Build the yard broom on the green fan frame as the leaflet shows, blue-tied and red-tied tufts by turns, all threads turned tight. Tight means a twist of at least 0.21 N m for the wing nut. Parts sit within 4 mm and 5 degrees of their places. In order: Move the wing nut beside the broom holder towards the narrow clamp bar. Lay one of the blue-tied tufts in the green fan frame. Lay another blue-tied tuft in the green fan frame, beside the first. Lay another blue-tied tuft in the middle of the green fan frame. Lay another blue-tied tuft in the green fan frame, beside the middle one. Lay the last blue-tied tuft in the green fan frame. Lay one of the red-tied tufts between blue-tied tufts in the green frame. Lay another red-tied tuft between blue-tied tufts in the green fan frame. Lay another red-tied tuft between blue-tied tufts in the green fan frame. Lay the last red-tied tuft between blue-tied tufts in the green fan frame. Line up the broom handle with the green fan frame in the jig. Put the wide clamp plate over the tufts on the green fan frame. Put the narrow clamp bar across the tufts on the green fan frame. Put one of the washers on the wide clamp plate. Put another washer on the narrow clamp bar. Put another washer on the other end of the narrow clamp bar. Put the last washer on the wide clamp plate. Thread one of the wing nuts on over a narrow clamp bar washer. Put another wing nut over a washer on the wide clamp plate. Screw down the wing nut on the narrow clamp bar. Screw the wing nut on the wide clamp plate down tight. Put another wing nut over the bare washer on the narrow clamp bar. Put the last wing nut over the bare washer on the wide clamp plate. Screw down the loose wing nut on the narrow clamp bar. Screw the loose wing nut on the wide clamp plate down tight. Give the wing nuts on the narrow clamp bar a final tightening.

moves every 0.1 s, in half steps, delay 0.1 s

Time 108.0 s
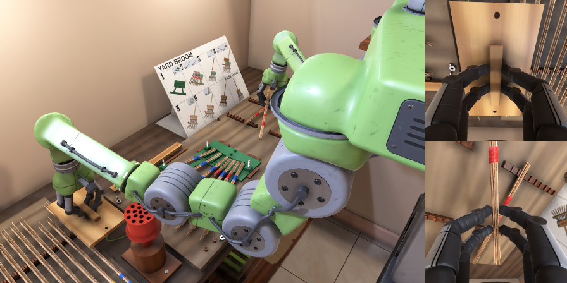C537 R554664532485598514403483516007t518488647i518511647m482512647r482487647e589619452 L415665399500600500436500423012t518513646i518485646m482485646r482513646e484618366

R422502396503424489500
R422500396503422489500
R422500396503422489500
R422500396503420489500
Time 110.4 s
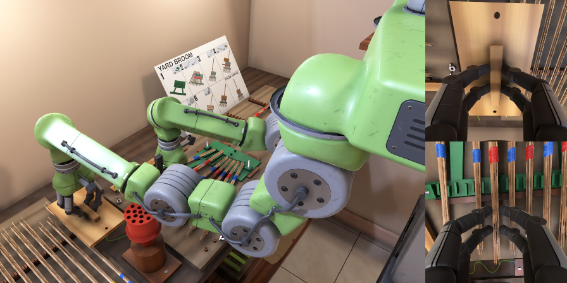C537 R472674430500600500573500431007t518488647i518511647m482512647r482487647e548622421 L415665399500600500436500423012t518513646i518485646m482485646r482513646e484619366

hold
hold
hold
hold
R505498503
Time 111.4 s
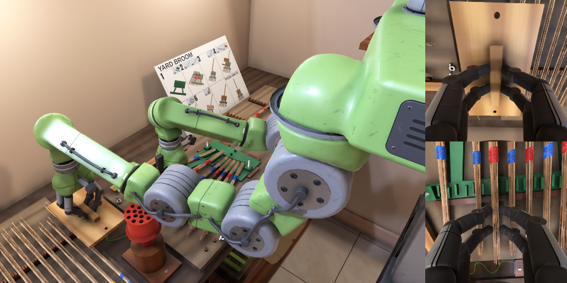C537 R472674431500600500572500431007t518488647i518511647m482512647r482487647e549623422 L415665399500600500436500423012t518513646i518485646m482485646r482513646e484619366

R504516501
R502514499
R502512499
R502508499
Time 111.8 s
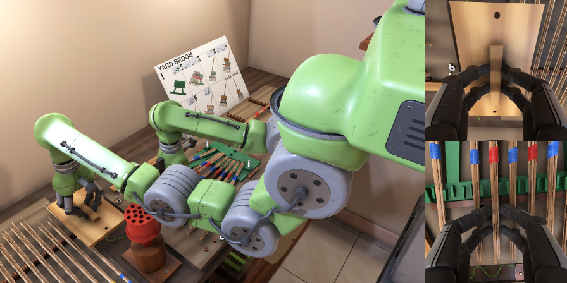C537 R473677431500600500572500431007t518488647i518511647m482512647r482487647e549624422 L415665399500600500436500423012t518513646i518485646m482485646r482513646e484619366

hold
hold
R504498501t500503499i500496498m500496499r500505498
R504496501t500501500i500499500m500499500r500502500
R502494501t500499500i500501500m500501500r500499500
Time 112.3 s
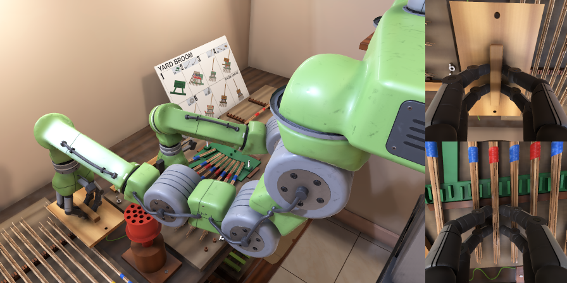C537 R473678431500600500572500431007t518488647i518511647m482512647r482487647e549625422 L415665399500600500436500423012t518513646i518485646m482485646r482513646e484619366

R502488499t500499500i500501500m500501500r500498500
R504472499t500498500i500502500m500502500r500498500
R507456504500502500500t500498500i500502500m500502500r500498500
R522450527500512500500i500503500
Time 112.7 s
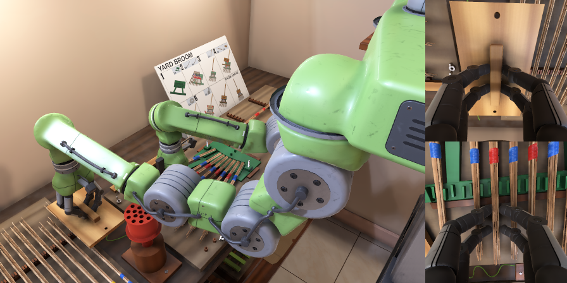C537 R473674431500600500572500431011t518486647i518513647m482514647r482485647e549622422 L415665399500600500436500423012t518513646i518485646m482485646r482513646e484619366

R541456555500524500500
R557472581500542500500
R570490598500558500500
R575498607499566498500i500500499r500501499
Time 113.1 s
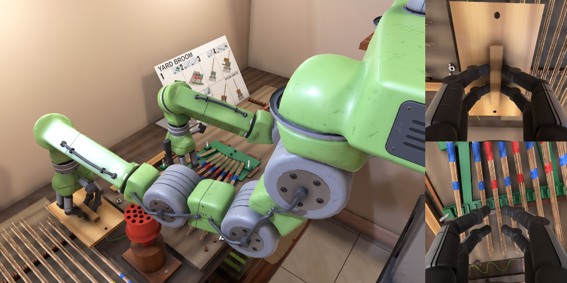C537 R482667443499600500555501416015t518485647i518516647m482515647r482484647e558621427 L415665399500600500436500423012t518513646i518485646m482485646r482513646e484619366

R578500609499570498500
R577500607499574498500
R577500607500578500500
R575500607502580499500 Lm499531483r499471484
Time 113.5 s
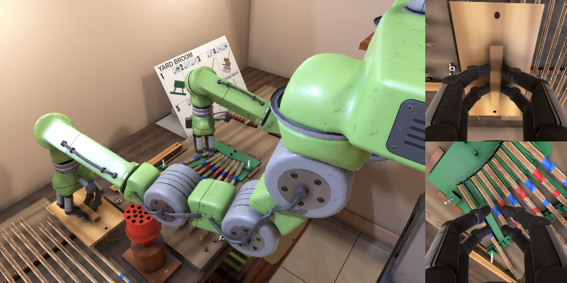C537 R498667466499600500505500400014t518485647i518515646m482515647r482485646e568620433 L415665399500600500436500423012t518513646i518485646m482485646r482513646e484619366

R575500607501580498500
R574498605499580498500
R574498605500582500500e518494539
R574500605502582499500e516496541
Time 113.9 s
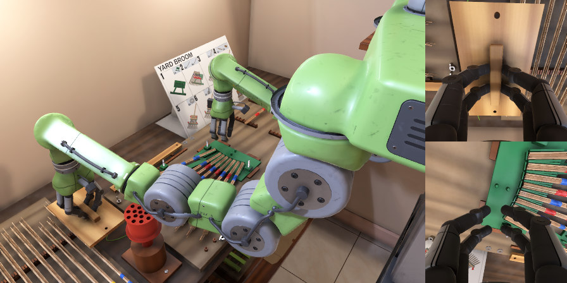C537 R514667488500600499448499415014t518485647i518515646m482515647r482485646e573618441 L415665399500600500436500423012t518513646i518485646m482485646r482513646e484619366

R576500605502582499500e513492544
R574498605502582499500e512488549
R574498605502582499500
R574498603502580499500
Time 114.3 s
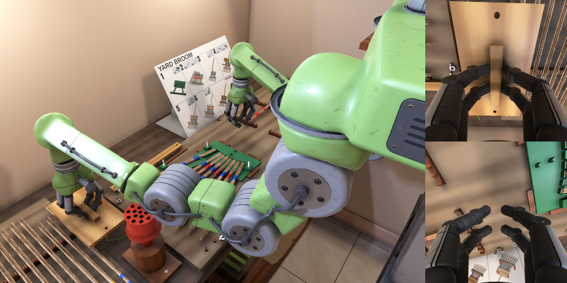C537 R528667508500600500412500453014t518485647i518515646m482515647r482485646e576616448 L415665399500600500436500423012t518513646i518485646m482485646r482513646e484619366

R574498605502578499500
R574498605502574499500
R574496605502572499500e512488571 Le497496503
R574496603502570501500e514490575 Le497494503
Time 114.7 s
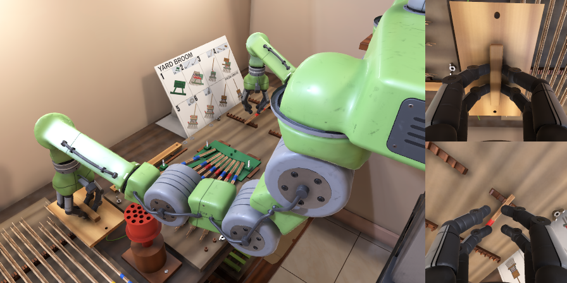C537 R546667532500600499401500516014t518485647i518515646m482515647r482485646e580611465 L416665399500600500436500423012t518513646i518485646m482485646r482513646e484619366

R571498602504566501500
R565500594504556499500
R555506580502544499500
R535518550502524501500
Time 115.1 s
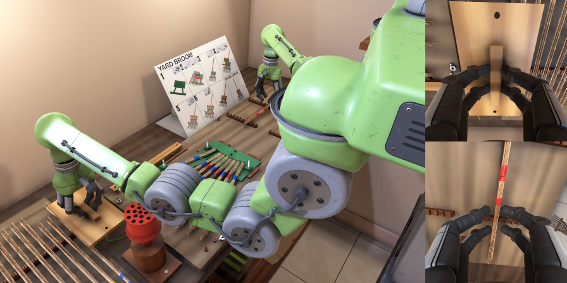C537 R561668553500600499418501558015t518485647i518515646m482515647r482485646e584605481 L416665399500600500436500423012t518513646i518485646m482485646r482513646e484619366

R515526523504508501500
R504520505
hold
hold
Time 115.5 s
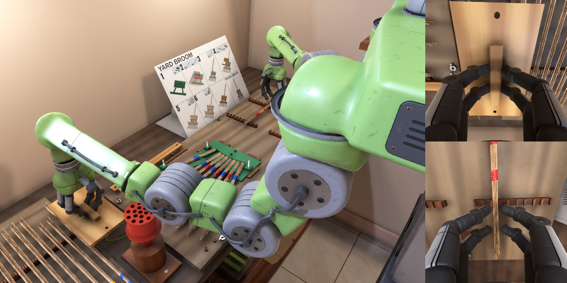C537 R565672558500600500423500564015t518485647i518515646m482515647r482485646e585606483 L416665399500600500436500423012t518513646i518485646m482485646r482513646e484619366

hold
hold
hold
R499498496
R498498494
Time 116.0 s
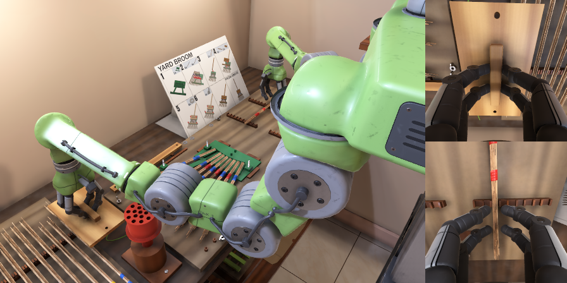C537 R565672558500600500423500564015t518485647i518515646m482515647r482485646e585606483 L416665399500600500436500423012t518513646i518485646m482485646r482513646e484619366

hold
hold
hold
R513504509e502504514 Le497496503
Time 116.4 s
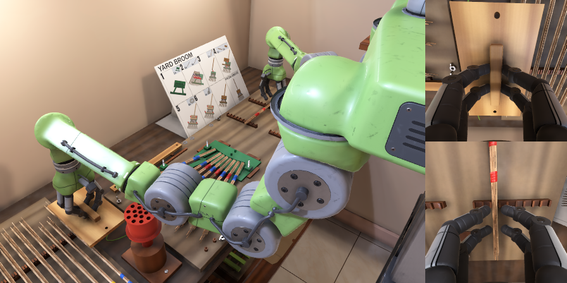C537 R564672558500600500423500564015t518485647i518515646m482515647r482485646e584606483 L416665399500600500436500423012t518513646i518485646m482485646r482513646e484619366

R523510520
R521514521
R514516513
R507516504
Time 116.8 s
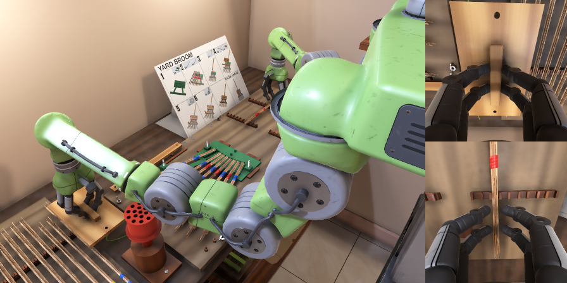C537 R568675562500600500423500564015t518485647i518515646m482515647r482485646e586606486 L416665399500600500436500423012t518513646i518485646m482485646r482513646e484619366

R504514499e497512505 Le497496503
R501510498e497512503 Le497494503
R501508498
hold
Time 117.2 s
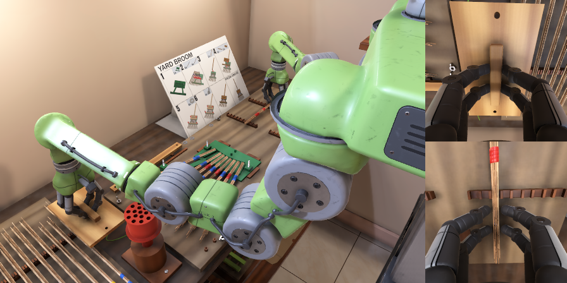C537 R568678563500600500423500564015t518485647i518515646m482515647r482485646e586608487 L416665399500600500436500423012t518513646i518485646m482485646r482513646e484618366

hold
R501498496
hold
Rt500503499i500498500m500496499r500502500
Rt500506499i500496500m500494499r500504500
Rt500505500
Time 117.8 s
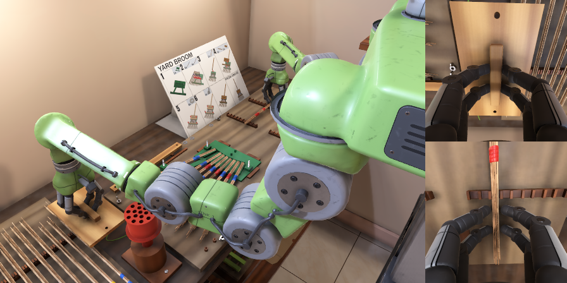C537 R568679562500600500423500564011t518487646i518514646m482513647r482486646e586609487 L416665399500600500436500423012t518513646i518485646m482485646r482513646e484618366

Rt500502500i500496500m500499500r500502500 Lt501479490i499531483m499531483r499470484
Ri500499500m500498500
Rt500503498i500495498m500493497r500506498
R501494498
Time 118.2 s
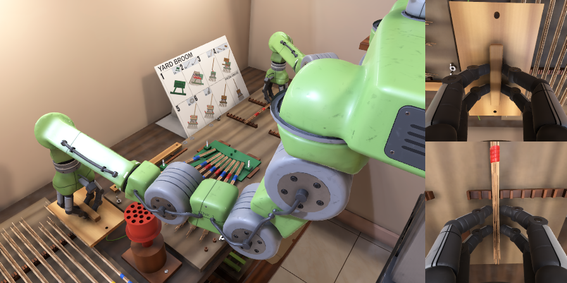C537 R568678562500600500423500564009t518488647i518513647m482513647r482487647e586609487 L416665399500600500436500423012t519513646i518485646m482486646r482513646e484618366

R501478498
R498456494m500495498e496492499 Le497496503
R489436482500496500500i500497499e493498490
R475430464500488500500e488494479 Le499504502
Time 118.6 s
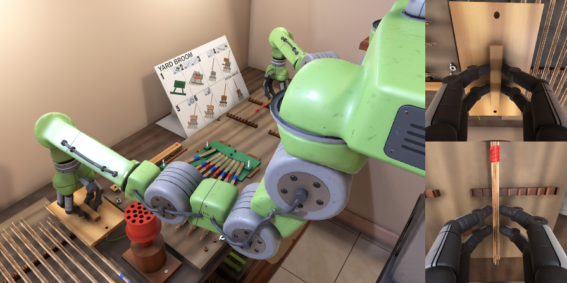C537 R567671561500600501422499563008t518488646i518512646m482512647r482487647e586608485 L416665399500600500436500423012t519513646i518485646m482486646r482513646e484618366

R452450437500470500500e480510460
R431478412498452499500e472520441 Le497502503
R418496399498442499500
R416498399498438499500
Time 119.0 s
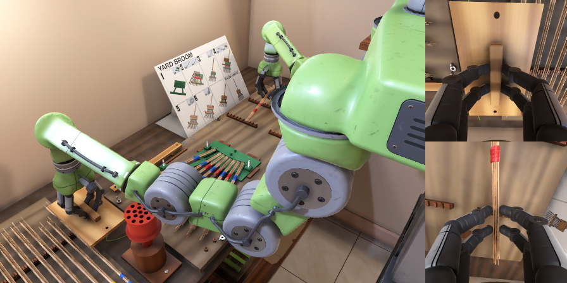C537 R554664546500600501407499537008t518488646i518512646m482512647r482487647e581612473 L416665399500600500436500423012t519513646i518485646m482486646r482513646e484618366

R418502399498434499500
R418500399498430501500
R418500399498428501500
R418500399498426499500
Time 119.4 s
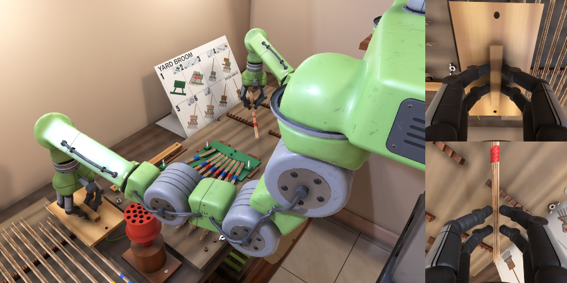C537 R536664526500600502401500488008t518488646i518512646m482512647r482487647e575617460 L416665399500600500436500423012t519513646i518485646m482486646r482513646e484619366

R418500399498424499500
R418500399498422501500
R418500399496422501500e468516463
R419500401498422499500
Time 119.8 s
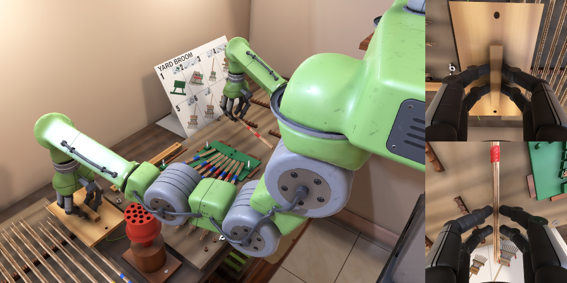C537 R520664508500600501418501442008t518488646i518512646m482512647r482487647e571620452 L415665399500600500436500423012t519513646i518485646m482486646r482513646e484619366

R419500401498424499500
R419498401498424501500
R421498402498424501500
R421498402498426501500
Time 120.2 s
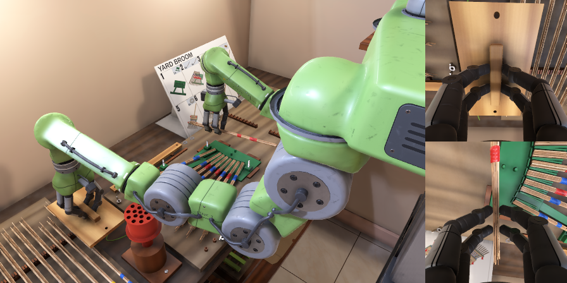C537 R502664487500600501462501407008t518488646i518512646m482512647r482487647e564622444 L415665399500600500436500423012t519513646i518485646m482486646r482513646e484619366

R421498400498428501500
R421500402501430502500
R422500404501432502500
R422498404498436501500
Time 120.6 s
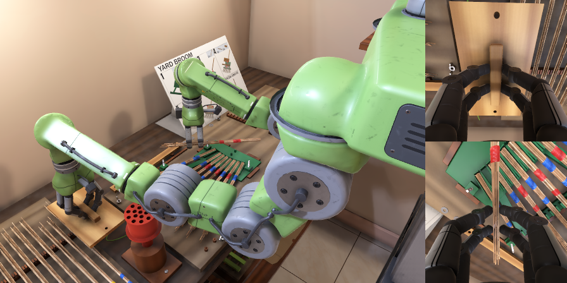C537 R482665464501600501521501402008t518488646i518512646m482512647r482487647e551621436 L415665399500600500436500423012t519513646i518485646m482486646r482513646e484619366

R421498402498438501500
R424500405499444502500
R438516422499458502500
R454534443499472502500
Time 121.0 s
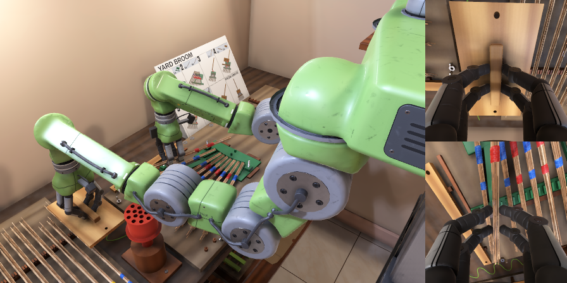C537 R465666445501600500558499418008t518488646i518512646m482512647r482487647e539618429 L415665399500600500436500423012t519513646i518485646m482486646r482513646e484619366

R477542471
R496538493501498504500
R505522503
hold
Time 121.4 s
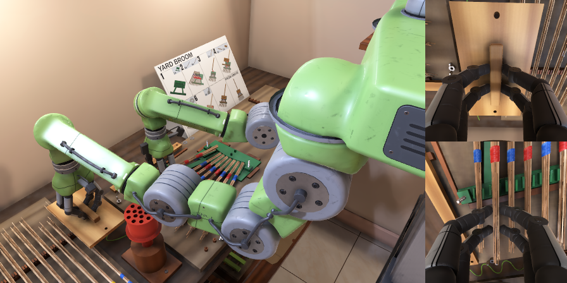C537 R462674441501600500562500422008t518488646i518512646m482512647r482487647e537621427 L415665399500600500436500423012t519513646i518485646m482486646r482513646e484619366

R502498501
hold
R502500501
R502506501500498500500
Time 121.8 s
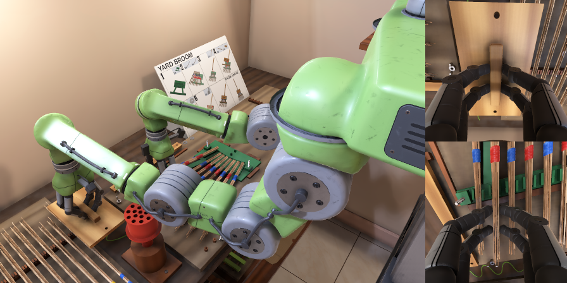C537 R462674441500600500562500422008t518488646i518512646m482512647r482487647e537621427 L415665399500600500436500423012t519513646i518485646m482486646r482513646e484619366

R505512503
R505514503
R504514501
R502512499
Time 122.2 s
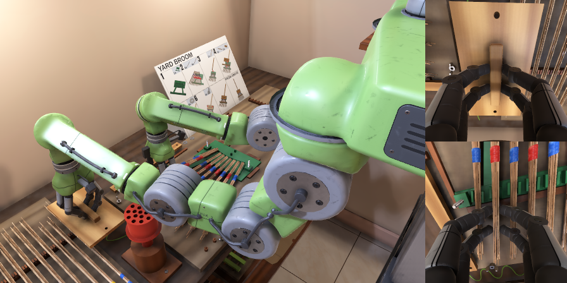C537 R462677442500600500563500422008t518488646i518512646m482512647r482487647e538622427 L415665399500600500436500423012t519513646i518485646m482486646r482513646e484619366

R504508499
R504504501
hold
hold
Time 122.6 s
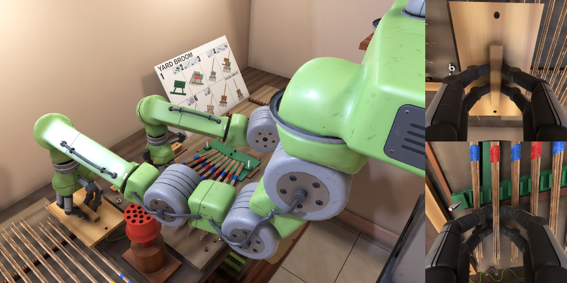C537 R462678442500600500563500422008t518488646i518512646m482512647r482487647e538623427 L415665399500600500436500423012t519513646i518485646m482486646r482513646e484619366

hold
hold
hold
R506498500
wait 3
Rt500501500i500498500m500498500r500503499
R504494501t500499500i500499500m500499500r500501500e496506501 Le496496501
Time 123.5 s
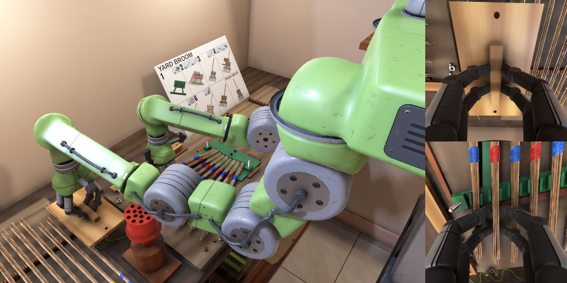C537 R462678442500600500563500422008t518488646i518512646m482512647r482487647e538623427 L415665399500600500436500423012t519513646i518485646m482486646r482513646e484619366

R504476501i500501500m500501500r500499500
R507458504t500498500i500502500m500501500r500498500 Lt499480490m500531482r500470483
R525446514t500498500i500503500m500502500r500497500
R548448528500498500500t500497500i500503500m500503500r500497500
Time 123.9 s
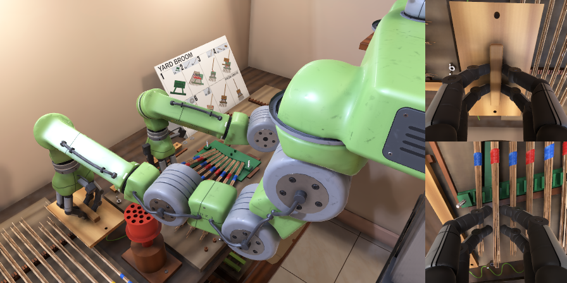C537 R464671443500600501563501422012t518486646i518514647m482514647r482485647e539622428 L415665399500600500436500423012t518513646i518486646m482486646r482513646e484619366

R576466547t500492500i500508500m500509500r500492500
R599488561499496498500t500490500i500510500m500510500r500491500
R609500566
R609502568499494498500
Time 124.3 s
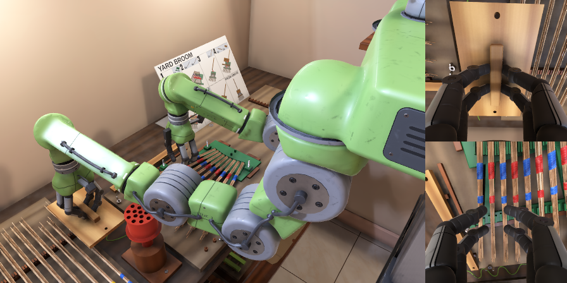C537 R482667454499600501564501424030t518476646i518523647m482523647r482477647e554627431 L415665399500600500436500423012t518513646i518486646m482486646r482513646e484619366

R609502566499494498500
R609502566499496496500
R609502566499496496500
R609502566499494498500
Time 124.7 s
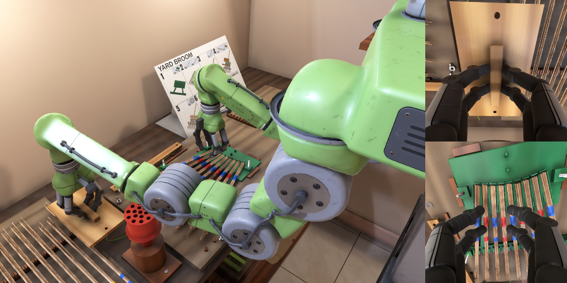C537 R505667468499600500567501426033t518475646i518525647m482525647r482475647e570631433 L415665399500600500436500423012t518513646i518486646m482486646r482513646e484619366

R610502564501494498500
R610502562501494498500
R611502559499494498500
R614504556499494498500
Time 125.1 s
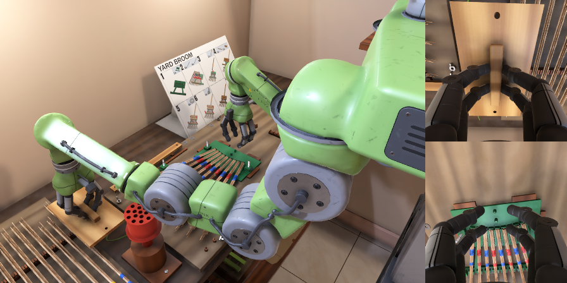C537 R528667480499600500570501429033t518475646i518525647m482525647r482475647e583633433 L416665399500600500436500423012t518513646i518486646m482486646r482513646e484619366

R617506551
R620506546501496498500
R621508542501494498500e544482481 Le498500501
R622508539499494498500e539488482
